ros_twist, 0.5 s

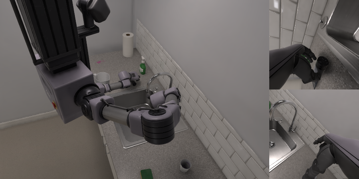R 399 -332 360, 0 0 -100, 100 0 0, 72, tips 15 -12 123, 26 105 125, 5 44 74, -11 40 66, -27 37 60. L 651 305 42, 25 52 -82, -95 30 -10, 43, tips 16 -20 124, 23 -78 125, 5 -78 124, -11 -40 65, -27 -38 59. Base. Camera -198 -780 1221, 46 57 -68, 80 -60 3

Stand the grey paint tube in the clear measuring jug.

right_twist: {linear: {x: 0.000, y: 0.000, z: 0.000}, angular: {x: 0.00, y: 0.00, z: 0.00}}
right_gripper: {position: 0.071}
right_thumb: {thumb_x: 0.000, thumb_y: 0.000, thumb_z: 0.000}
right_index: {index_x: 0.000, index_y: 0.000, index_z: 0.000}
right_middle: {middle_x: 0.000, middle_y: 0.000, middle_z: 0.000}
right_ring: {ring_x: 0.000, ring_y: 0.000, ring_z: 0.000}
right_little: {little_x: 0.000, little_y: 0.000, little_z: 0.000}
left_twist: {linear: {x: 0.001, y: 0.002, z: -0.032}, angular: {x: 0.00, y: -0.01, z: 0.00}}
left_gripper: {position: 0.051}
left_thumb: {thumb_x: -0.001, thumb_y: 0.012, thumb_z: 0.001}
left_index: {index_x: 0.000, index_y: -0.005, index_z: 0.000}
left_middle: {middle_x: 0.000, middle_y: -0.004, middle_z: 0.002}
left_ring: {ring_x: 0.000, ring_y: 0.000, ring_z: 0.000}
left_little: {little_x: 0.000, little_y: 0.000, little_z: 0.002}
cmd_vel: {linear: {x: 0.000, y: 0.000}, angular: {z: 0.000}}
